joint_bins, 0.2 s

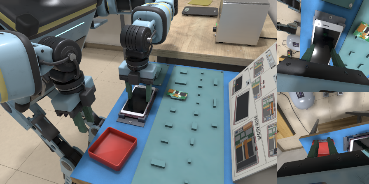R joints 148 54 -112 138 95 -77 73, 375 -208 70, 9 2 -100, -15 99 0, 29. L joints 125 14 -94 104 92 -86 9, 434 -5 34, 1 0 -100, 99 15 1, 55. Torso joints 335. Base. Camera 689 -484 468, -37 70 -61, 89 45 -4

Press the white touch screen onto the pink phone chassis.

128 128 128 128 128 128 128 68 126 128 126 127 126 129 127 127 128 128 128 128
